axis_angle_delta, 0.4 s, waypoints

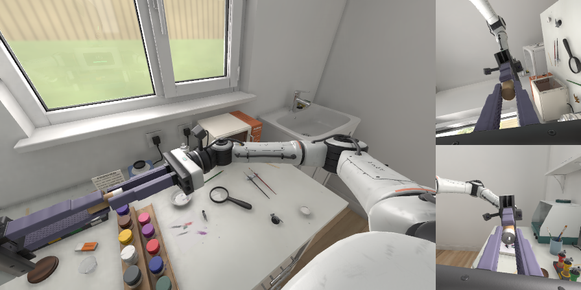R 429 -5 316, 0 100 0, 99 0 -13, 23. L 430 25 316, 1 -100 0, 9 0 -100, 22. Base. Head -35 34. Camera 143 -51 580, 68 -47 -56, -57 -82 0

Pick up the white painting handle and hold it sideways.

right position: 0.0 0.0 0.1; rotation: 0.82 0.20 0.54 0.3; gripper: 0.0
left position: 0.0 0.1 -0.1; rotation: 0.85 -0.09 0.51 0.3; gripper: 0.0
base: 0.0 0.0 -12.9
